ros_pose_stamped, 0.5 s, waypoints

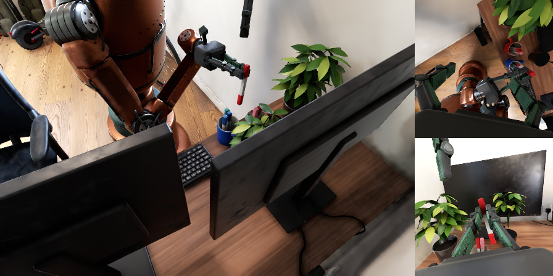R 528 -182 280, 78 -61 14, -63 -76 17, 14. L 516 -35 353, 0 -1 -100, 3 -100 1, 138. Camera 556 -810 822, -12 55 -82, 98 21 0
right_pose: {position: {x: 0.5282, y: -0.1820, z: 0.2799}, orientation: {x: 0.636, y: -0.161, z: 0.689, w: 0.306}}
right_gripper: {position: 0.0139}
left_pose: {position: {x: 0.5156, y: -0.0353, z: 0.3527}, orientation: {x: 1.000, y: 0.017, z: 0.002, w: 0.004}}
left_gripper: {position: 0.1380}

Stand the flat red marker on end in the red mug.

right_pose: {position: {x: 0.5716, y: -0.1668, z: 0.2271}, orientation: {x: 0.649, y: -0.232, z: 0.681, w: 0.247}}
right_gripper: {position: 0.0003}
left_pose: {position: {x: 0.5156, y: -0.0354, z: 0.3528}, orientation: {x: 1.000, y: 0.017, z: 0.002, w: 0.004}}
